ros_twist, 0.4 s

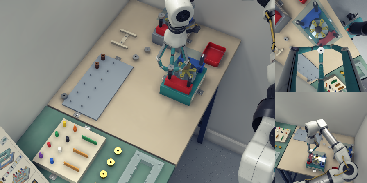R 471 -237 145, 0 0 -100, -41 91 0, 19, tips 0 -16 198, 15 6 199, -14 9 199. Base. Camera 48 793 1439, 29 -53 -80, -85 -52 4

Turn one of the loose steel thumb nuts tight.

twist: {linear: {x: -0.001, y: 0.000, z: 0.000}, angular: {x: -0.02, y: 0.00, z: -1.81}}
gripper: {position: 0.005}
thumb: {thumb_x: 0.000, thumb_y: -0.011, thumb_z: 0.004}
index: {index_x: 0.014, index_y: 0.009, index_z: 0.005}
middle: {middle_x: -0.014, middle_y: 0.008, middle_z: 0.005}
cmd_vel: {linear: {x: 0.000, y: 0.000}, angular: {z: 0.000}}
